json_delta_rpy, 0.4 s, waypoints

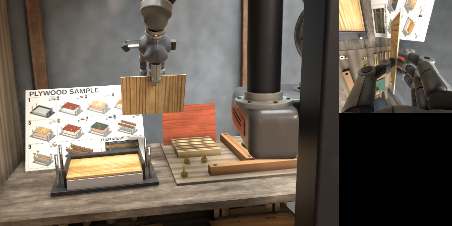R 554 396 1127, 57 13 -81, 79 17 59, 0, tips 0 -12 175, 30 9 177, 0 8 177, -30 8 176. Base. Camera -628 272 1265, 98 6 -21, 5 -100 -3

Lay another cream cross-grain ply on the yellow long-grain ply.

{"arm": {"position": {"x": -102.6, "y": 106.1, "z": -26.7}, "rotation": {"roll": 0.3, "pitch": -1.7, "yaw": 1.2}, "thumb": {"thumb_x": 0.0, "thumb_y": 23.1, "thumb_z": -12.3}, "index": {"index_x": 0.0, "index_y": -10.2, "index_z": -4.3}, "middle": {"middle_x": 0.0, "middle_y": -11.5, "middle_z": -5.4}, "ring": {"ring_x": 0.0, "ring_y": -10.9, "ring_z": -4.8}}}
